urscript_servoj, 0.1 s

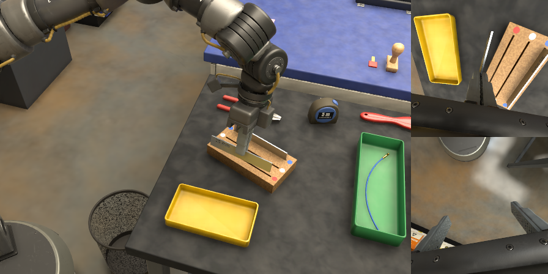R joints 146 -12 -118 81 -56 60 -172, 453 63 1143, 0 0 -100, 0 100 0, 110. L joints -24 115 -3 71 -63 43 115, 396 704 947, 12 -20 -97, -48 84 -23, 2. Torso joints 648. Camera 904 334 1622, -61 33 -72, 47 88 1
servoj([2.5516, -0.2110, -2.0602, 1.4100, -0.9723, 1.0526, -3.0033]) # right
rq_move(0) # right
servoj([-0.4170, 2.0150, -0.0516, 1.2332, -1.1067, 0.7550, 2.0073]) # left
rq_move(250) # left
set_torso([0.648])

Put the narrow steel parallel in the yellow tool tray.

servoj([-0.3699, 1.9357, 0.0281, 1.2695, -1.1057, 0.7669, 2.1223]) # left
rq_move(255) # left
